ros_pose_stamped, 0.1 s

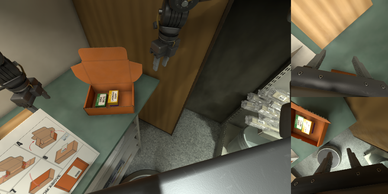R 543 -184 1028, 7 10 -99, 43 -90 -6, 43. L 547 363 903, 1 -1 -100, 99 -11 2, 80. Base. Camera 123 -18 1388, 59 -14 -80, -23 -97 0
right_pose: {position: {x: 0.5432, y: -0.1835, z: 1.0275}, orientation: {x: -0.974, y: -0.218, z: -0.045, w: 0.039}}
right_gripper: {position: 0.0434}
left_pose: {position: {x: 0.5471, y: 0.3627, z: 0.9027}, orientation: {x: 0.746, y: 0.665, z: 0.000, w: 0.010}}
left_gripper: {position: 0.0802}
base: {forward: 0.0000, left: 0.0000, turn_left: 0.000}

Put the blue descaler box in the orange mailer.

right_pose: {position: {x: 0.5427, y: -0.1832, z: 1.0278}, orientation: {x: -0.974, y: -0.218, z: -0.046, w: 0.039}}
left_pose: {position: {x: 0.5082, y: 0.4166, z: 0.9025}, orientation: {x: 0.649, y: 0.760, z: 0.000, w: 0.038}}
left_gripper: {position: 0.0772}
base: {forward: 0.0001, left: 0.0000, turn_left: 0.000}
